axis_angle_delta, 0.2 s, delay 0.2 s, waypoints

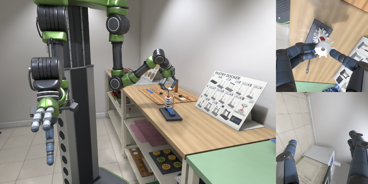R 533 -537 227, 74 -50 -45, 37 -25 89, 126, tips 0 -75 146, 12 74 147, -12 74 147. L 392 364 164, 4 8 -100, 38 92 9, 32, tips 0 26 130, 12 -23 131, -12 -24 130. Base. Camera 976 -742 482, -58 77 -26, 80 61 1

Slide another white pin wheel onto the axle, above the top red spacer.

right position: 0.0 0.1 0.0; rotation: -0.93 0.37 -0.03 0.1; index: 0.0 0.0 0.0; middle: 0.0 0.0 0.0
left position: -0.1 -0.1 -1.0; rotation: 0.02 0.49 0.87 0.7; gripper: 1.7; thumb: 0.0 -0.3 -0.1; index: 0.0 0.2 -0.1; middle: 0.0 0.4 -0.1
base: 0.0 0.0 0.0
